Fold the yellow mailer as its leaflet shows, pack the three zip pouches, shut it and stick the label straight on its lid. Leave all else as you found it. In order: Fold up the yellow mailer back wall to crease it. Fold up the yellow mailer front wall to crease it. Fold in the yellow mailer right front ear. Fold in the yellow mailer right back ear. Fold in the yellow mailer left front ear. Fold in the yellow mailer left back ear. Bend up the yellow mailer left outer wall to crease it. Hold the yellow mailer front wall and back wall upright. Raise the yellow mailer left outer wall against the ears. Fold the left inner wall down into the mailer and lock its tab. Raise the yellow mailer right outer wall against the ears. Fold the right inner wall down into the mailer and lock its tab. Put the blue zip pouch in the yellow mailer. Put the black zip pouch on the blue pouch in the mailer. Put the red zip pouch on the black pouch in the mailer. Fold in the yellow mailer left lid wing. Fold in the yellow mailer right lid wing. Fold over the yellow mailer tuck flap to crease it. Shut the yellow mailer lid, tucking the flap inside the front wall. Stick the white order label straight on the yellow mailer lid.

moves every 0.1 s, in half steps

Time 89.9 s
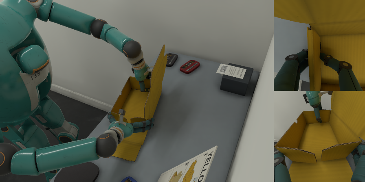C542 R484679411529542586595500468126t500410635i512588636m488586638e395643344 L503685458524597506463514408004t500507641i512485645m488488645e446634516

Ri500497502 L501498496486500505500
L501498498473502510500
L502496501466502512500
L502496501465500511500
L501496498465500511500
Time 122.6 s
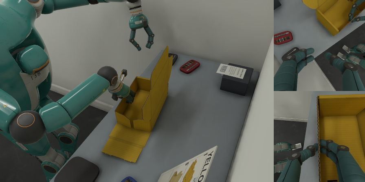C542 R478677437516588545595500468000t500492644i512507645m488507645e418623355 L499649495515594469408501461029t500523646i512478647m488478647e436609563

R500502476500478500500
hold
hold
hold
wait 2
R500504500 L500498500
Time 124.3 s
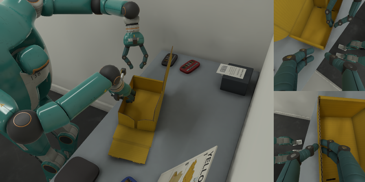C542 R477670434511588545597500477002t500490644i512509645m488508645e419619353 L489657465501591459400499495028t500522645i512478647m488478647e444618548

R498418499501504498500m500506501 L466528404492534501500
R497416488501508498500t500483501i500517501m500515501 L466528401491532499500
R493420472504516498500t500494501i500507501m500506501 L468528408493530500500
R488434442506528495500t500489501i500511501m500513501 L480516443496520499500
R481452414509538491500t500496501i500504501m500506501
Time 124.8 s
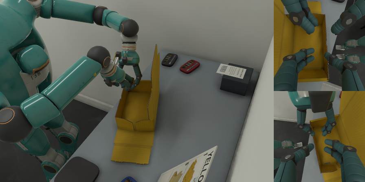C542 R476649427520587546593498464027t500477645i512522646m488520646e415608344 L481664442489589455403500522026t500522645i512479647m488479647e448624531

R477468399507540490500t500490500i500510500m500512500 L500500500
R477476396507538490500t500496500i500504500m500504500 Lt500501500
R480480396507534490500t500491500i500509500m500509500e410476427
R481482394506532492500t500497500i500504500m500504500
R481486394505526494500t500493500i500508500m500508500
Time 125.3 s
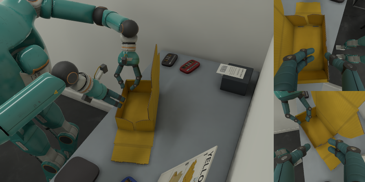C542 R471642399543581541575493434049t500466645i512532647m488532647e392603324 L481664442490589455403500523027t500523645i512479647m488479647e448624531

R483494401505520494500t500495500
R490498439502512497500
R498500479
hold
hold
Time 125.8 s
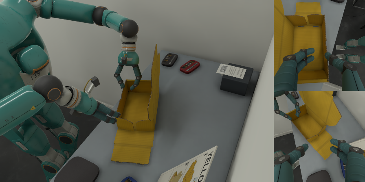C542 R469641385549579538568493427058t500462645i512537646m488537647e380599318 L481664442490589455403500523027t500523646i512479647m488479647e448624531

hold
hold
R500500500
L500498500
hold
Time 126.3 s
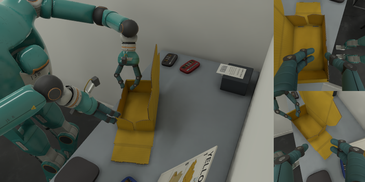C542 R469641385549579538568493427058t500462645i512537646m488537646e380599318 L480664442490589455403500523027t500523646i512479647m488479647e448624531

hold
hold
L472504477499492502500
L452512457499486502500t500497500i500502500m500502500e498512493
L460540460500488500500t500495499i500503499m500503499
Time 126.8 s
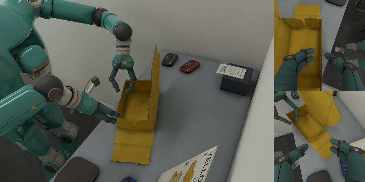C542 R469641386549579538568493427058t500462645i512537646m488537646e380599318 L475665438491588454402500517026t500522645i512479647m488479647e448626530

L485564477500492500500t500497500i500503500m500503500
L497568488t500496499i500504499m500504499
L500552493t500490497i500508498m500508498
R500498500 L501528496t500499500i500501500m500501500
L500510497t500492497i500506498m500506498
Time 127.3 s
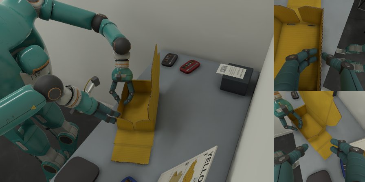C542 R469641385549579538568493427059t500462645i512537646m488537646e381599318 L473678434493588454401499514012t500514644i512486645m488485645e446632528

Lt500503502i500499502m500499502
Lt500496499i500503499m500503499
Lt500504502i500498501m500498501
Lt500498499i500502499m500502499
Lt500502501i500500501m500500501
Lt500497499i500502500m500502500
Lt500491497i500506498m500506498
Lt500500501i500501501m500501501
Lt500499500i500501500m500501500
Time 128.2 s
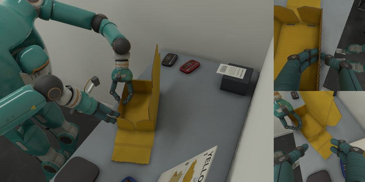C542 R469641385549579538568493427059t500462645i512537646m488537646e380599318 L473678434493588454401499514002t500509643i512490645m488490645e446632528

Lt500496499i500505499m500505499
Lt500489495i500510496m500510496
Lt500492496i500507497m500508497
Lt500488494i500510496m500510496
R504502501501504498500t500498500i500502500m500502500 Lt500486493i500511495m500512495
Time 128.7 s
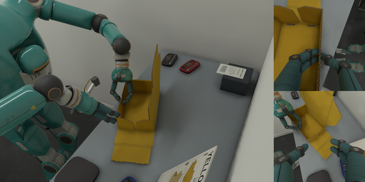C542 R469641385549579537568493427059t500462645i512537646m488537646e381599318 L473678434493588454401500514000t500508643i512493645m488492645e446632528

R528510513503522492500 Lt500481490i500515493m500515493
R550516527505542486500t500497500i500503500m500503500 L503500502t500481489m500516492
R560516536508552486500 L522500507500510500500t500480489i500516492m500517492
R560514539508556486500t500497500i500503500m500503500 L540498510500516500500
R559510538509558491500 L531498505500512500500
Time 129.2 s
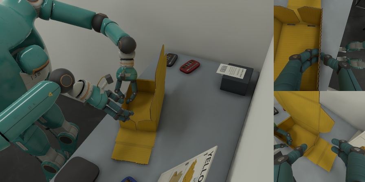C542 R483645393568571518532493406065t500458645i512541646m488540646e392609325 L478678435490588454402500521000t500507643i512493645m488492645e447631526

R557504537509558494500t500497500i500503500m500503500 L510500503
R555500540510556500500 L502500501
R554498542509556504500t500497500i500503500m500503500e587518588
R555494540510556510500e585502597
R550492537512552511500e574494596
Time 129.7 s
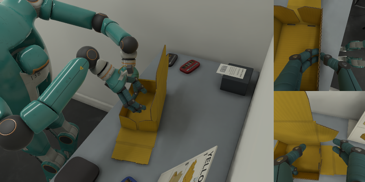C542 R498644403566574489481503402072t500455645i512544646m488543646e415617346 L479678435490588454402500522000t500507643i512493645m488492645e447631526

R529496524507532508500
hold
R501500498
hold
R507500498501498498500t500496500i500504500m500504500
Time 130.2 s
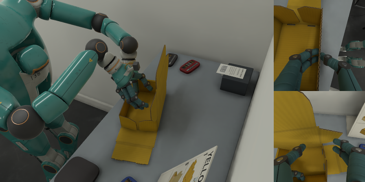C542 R500644405564576485472504404072t500455645i512544646m488544646e420616354 L479678435490588454402500522000t500507643i512493645m488492645e447630526

R541504488503488492500
R580510475506478485500m500504500
R598522468511478478500i500502500e488514486
R596538471515484476500i500502500e490524497
R588556475512498477500e497538518
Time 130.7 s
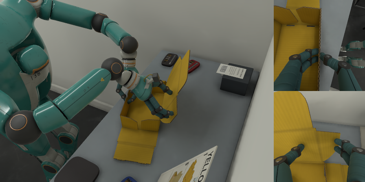C542 R522649399576565500487515402080t500450645i512548646m488548647e418620353 L479678435490588454402500522000t500507643i512492645m488492645e447630526

R573564481510508480500i500502500e502542534 L499502502500502500500
R543546492505510486500i500502500
R508510499498510493500i500500501
R467476511490510500500t500501500i500499500m500499500e495516506
R439454520485512507500i500499500e494520505
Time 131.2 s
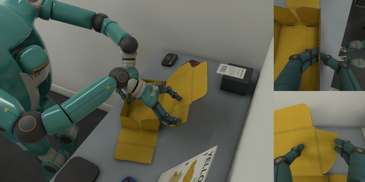C542 R524653398580560492479515403081t500450645i512549647m488549646e418627358 L479678435490588454403500522000t500507643i512492645m488493645e447630526

R425442522484510508500t500505500i500496500m500496500
R420442518486506509500t500507500i500495500m500494500
R416454496492494507500t500505500i500497500m500496500
R413474473499482504500t500498500i500501500m500501500
R411496452504476498500t500494500i500504500m500505500e420508402
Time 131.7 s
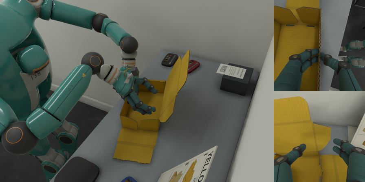C542 R503642397577563491483507402074t500455645i512546647m488545646e413628350 L479678435489588454403500522000t500507643i512492645m488493645e447631526

R414510445504472491500t500495500i500503500m500504500e396508394
R415524443503472485500t500496500i500504500m500504500
R419530445501476478500
R427540447496480472500t500498500i500502500
R433544449491486469500t500500501i500499500m500500501
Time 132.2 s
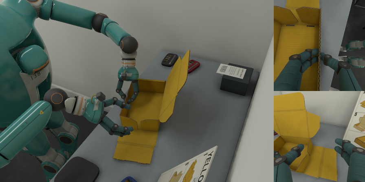C542 R482650382588546508506507400083t500450645i512550647m488549646e380632327 L479678435490588454403500522000t500507643i512492645m488493645e447631526

R430550461485494469500t500501500i500499500m500499500e369552489
R419550475481502469500i500500499m500499500e370578519
R412546485478510472500t500505500i500498500m500497500e373582538
R414538489479514477500t500499500i500499500m500499500e385568545
R446518493487512488500t500499500
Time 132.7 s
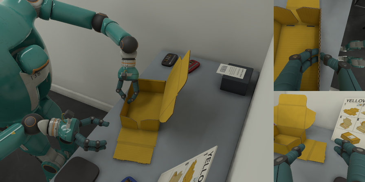C542 R460660376597525497500488401079t500452646i512548646m488548647e347648331 L479678435490588454403500522000t500507643i512492645m488493645e447630526

Rt500499500
hold
hold
hold
hold
R500536500500502500500 L507486500502500511500
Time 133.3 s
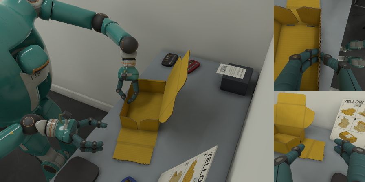C542 R460660376597524495498487401080t500451646i512548647m488548647e344650333 L479678435490588454403500522000t500507643i512492645m488493645e447631526

R501572498498506499500e466556560 L514472498505500524500
R501588496497508500500 L518464496507500528500
R501580496497508500500 L514466495506500526500
R500550497 L508480499503500517500
R498520499500502500500 L503494500
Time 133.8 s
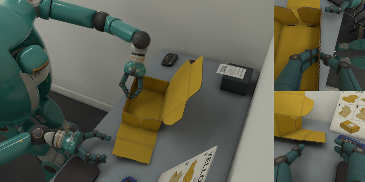C542 R460679375596524489493486401080t500451646i512548647m488548647e337662347 L482671434472586458405479522000t500507643i512493645m488492645e451624516

hold
hold
R518510496497508500500
R535518493494514498500 L500504500500500497500
R548514493497514498500e545526533 L493518502498500486500
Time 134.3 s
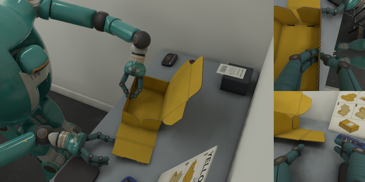C542 R464681374596523484487484402080t500451646i512548647m488548647e340665351 L482671434472586458404480522000t500507643i512493645m488493645e451624516

R549506491498512499500t500501500i500499500m500499500e547516520 L486532505494500474500
R534498498504506501500 L484542505493500472500
R512492504512502501500 L485544504495500479500
R502488507513502502500t500504500i500497500m500497500 L490530500498500489500
R501486508516502502500t500508500i500494500m500494500
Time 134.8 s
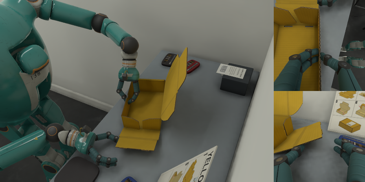C542 R470681374595525480482489402078t500452646i512547647m488547647e347667354 L479679435490588454402501522000t500507643i512492645m488493645e447631526

R504482515524502505500t500514499i500489500m500490500 L496512502
R506474522532502506500t500514499i500489500m500489500
R510470530537500507500t500497500i500501500m500501500e528496493
R513470537539498508500i500503500m500503500e529502501
R514470542537498510500t500489501
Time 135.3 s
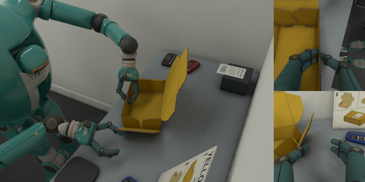C542 R472675380593535488481517403062t500461645i512540647m488540647e352667353 L479679435490588454402501522000t500507643i512492645m488493645e447631526

R519472546537498510500t500495500i500499500m500499500
R527474544537496510500
R535478543537496510500t500502500i500496500m500496500e546510531
R549480548533496509500t500504500i500497500e558510540
R561480552529494508500t500512499i500492499m500492499
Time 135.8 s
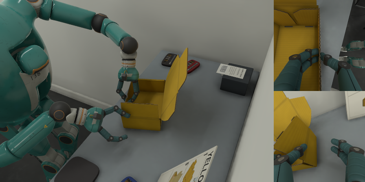C542 R480669393590544505482546413062t500459645i512538647m488538647e364669360 L479679435490588454402501522000t500507643i512492645m488493645e447631526

R567478554524494508500t500521496i500485498m500485498
R564478554521496505500t500525493i500478495m500478495
R542486538512496504500t500490503i500502501m500502501
R517498515t500478506
R503504502t500470507
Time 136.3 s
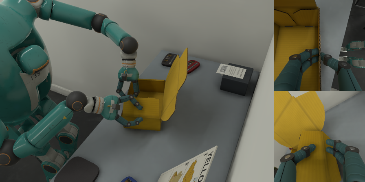C542 R492664403587546516483559421037t500475644i512529646m488529646e379667366 L479679435490588454402501522000t500507643i512492645m488493645e447631526

Rt500477503
Ri500502500m500502500
R500502500t500491500
Rt500497500
Rt500501499
Rt500504499
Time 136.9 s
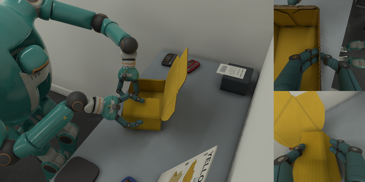C542 R492664403587546516483558421064t500454646i512535647m488534647e379667366 L479679435490588454402501522000t500507643i512492645m488493645e447631526

Rt500506499
Rt500507500
Rt500507500
Rt500507500
R512506501502496504500t500504500i500502500m500502500
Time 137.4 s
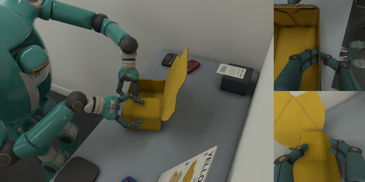C542 R492664403587546516483558420056t500461646i512535647m488534647e379667366 L479679435490588454402501522000t500507643i512492645m488493645e447631526

R534514505506488509500
R545518506505482514500e552464473
R542516506494484515500e555460476
R530514507481490516500t500502500i500499500m500499500
R517512507473494513500t500502499
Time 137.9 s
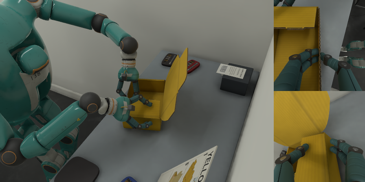C542 R501668405579557524486554417056t500463646i512536647m488536647e391659361 L479679435490588454402501522000t500507643i512492645m488493645e447631526

R510514507470496510500m500498500
R508516503467498508500t500507499i500495499m500495499
R506516502465500507500t500514498i500490498m500490498
R504518501465502504500t500522494i500483496m500483496
R501520498466502500500t500527491i500479495m500479495e517490510
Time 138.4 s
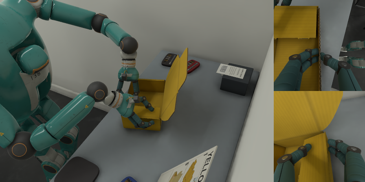C542 R503672406574567506485526405037t500474644i512527645m488529645e398656364 L479679435490588454402501522000t500507643i512492645m488493645e447631526

R498520496467502498500t500517494i500487497m500485496e511494505
R496522495471502499500t500514496i500487497m500483496
R495522496482500497500t500507500i500492499m500489499
R498520496489500495500t500509498i500490498m500489498
R498518496490500493500t500505499i500493499m500493499
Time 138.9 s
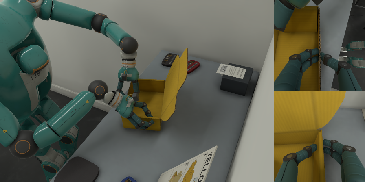C542 R502675404577563491484505401012t500487641i512516643m488516644e399655365 L479679435490588454402501522000t500507643i512492645m488493645e447631526

R502518497487500491500t500512496i500488497m500488497
R506520495484500491500m500489497
R510520493487500491500t500515494i500486495m500488496
R513522492491500491500t500516493m500487495
R513520489498500493500
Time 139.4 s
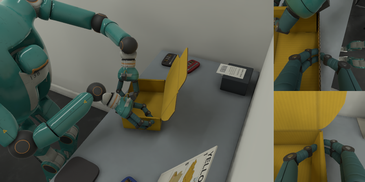C542 R503676404583554484484496401011t500487641i512516644m488515644e397657366 L479679435491588453402501522000t500506643i512492645m488492645e447631526

R514520488506502495500
R512520487514502495500
R511518485517500497500e489502487
R511518485517500497500e489502487
R511518485518502496500e487506491
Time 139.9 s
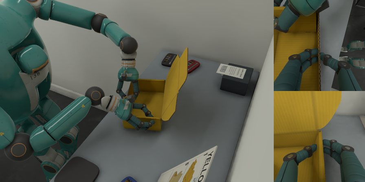C542 R503676404586551491485507401011t500487641i512514644m488515643e394658364 L479679435491588453402501522000t500506643i512491645m488492645e447631526

R511518485518502496500e485510497
R512518487520502497500e482512504
R512516487517502497500e482512507
hold
R511516488
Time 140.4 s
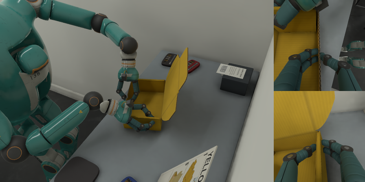C542 R503676403587548497485521403011t500486642i512512643m488515643e390661364 L479679435491588453402501522000t500506643i512491645m488492645e447631526

L498512503
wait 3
R510518490501502498500
hold
R510518490503504500500t500515494i500492497m500488497
Rt500514494i500493497m500489497
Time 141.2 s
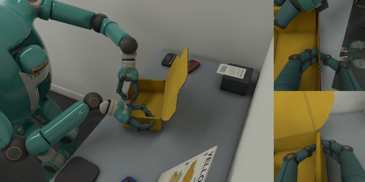C542 R503676403588547497485521403011t500486642i512512643m488515643e390661365 L479679435491588453402501522000t500506643i512491645m488492645e447631526

Rt500508497i500496499m500494499
Rt500501500i500499500m500499500
R510516490500502503500t500499500i500501500m500501500
Rt500498500i500503500m500502500
R504510495500500510500m500503500
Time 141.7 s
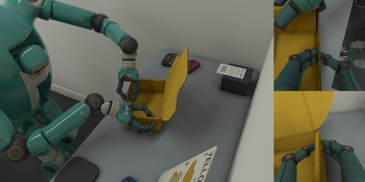C542 R504677402587548496485521403017t500481643i512513643m488516643e390661365 L479679435490588453402501522000t500506643i512491645m488492645e447631526

R497508498496500522500m500502500
R492508501493500530500m500501500
R488510503492500534500t500503499i500501500m500499500
R488510506494500535500t500504498m500499500
R488508506494498535500t500505498e542470506
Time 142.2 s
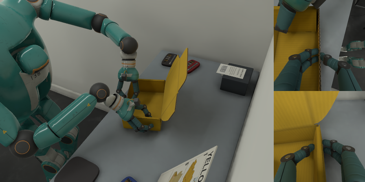C542 R501679403571570494481510402019t500480643i512515643m488517644e398656366 L479679435490588454403501522000t500506643i512492645m488492645e447631526

R488508506491498536500e543468509
R488510506491498536500t500505498e543470516
R487510508492500534500
R487510508492500534500t500505498m500499499
R489510509494498535500t500506498i500497499
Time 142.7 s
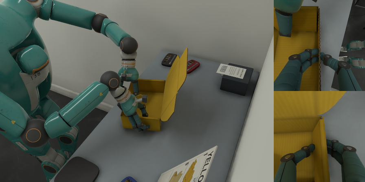C542 R498681405546588489481497402021t500481642i512519644m488519644e409648370 L479679435490588454403501522000t500506643i512492645m488492645e447631526

R489512509494498535500i500496499
R489512509492498534500i500494499m500497499
R487514511491498536500m500496499
R489512509493500530500t500506499i500491498m500495499
R492510507498500516500t500499502i500498500m500501501
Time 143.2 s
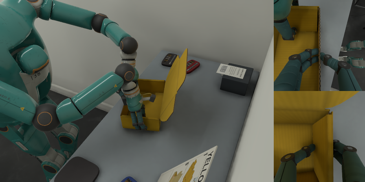C542 R495683407520597483484486402022t500482642i512522646m488521645e419639379 L479679435490588454403501522000t500506643i512492645m488493645e447631526

Rt500505500i500492498m500494499
Rt500513496i500485496m500487497
R499506502t500517493i500482494m500485495
Rt500518492i500481493m500484495
Rt500519491i500480492m500483494
